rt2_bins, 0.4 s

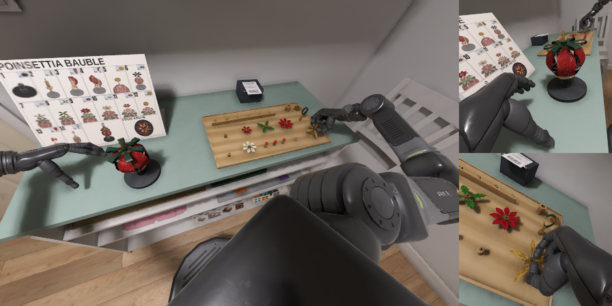R 188 -707 839, 10 19 -98, 90 -44 1, 2, tips 18 32 106, 19 55 109, 6 44 68, -10 41 61, -22 40 55. L 562 84 862, -36 -39 -85, -31 91 -29, 96, tips 15 12 123, 21 -106 124, 4 -106 125, -13 -107 122, -28 -104 102. Base. Head -43 49. Camera 98 -55 1308, 41 -44 -80, -67 -74 7

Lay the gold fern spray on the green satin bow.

0 128 128 131 128 128 128 255 128 128 128 128 128 128 128 128 128 128 128 128 128 128 128 128 128 128 128 128 128 0 128 128 128 128 128 128 128 128 128 128 128 128 128 128 128 128 128 128 128 128
